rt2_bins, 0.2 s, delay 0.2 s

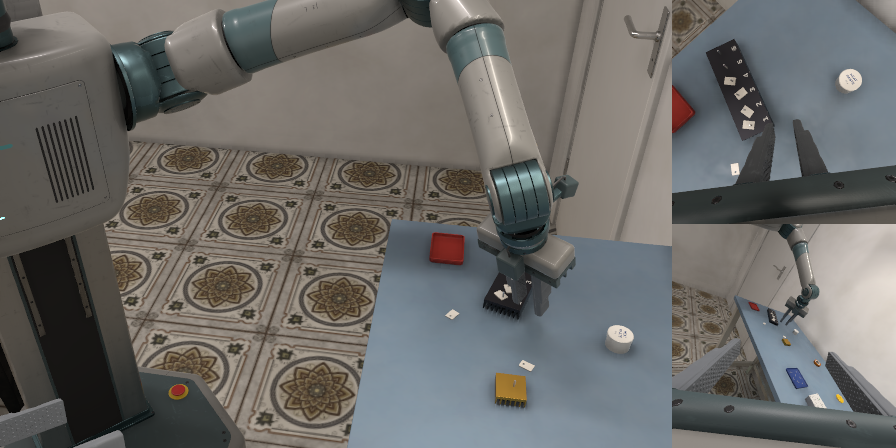R 614 -101 265, -9 97 -23, 88 18 43, 128. L 589 565 62, -6 36 -93, 99 17 -1, 28. Camera 1089 -145 792, -67 46 -58, 57 82 0

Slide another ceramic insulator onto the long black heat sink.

0 128 128 128 128 128 128 0 138 118 117 128 128 136 199
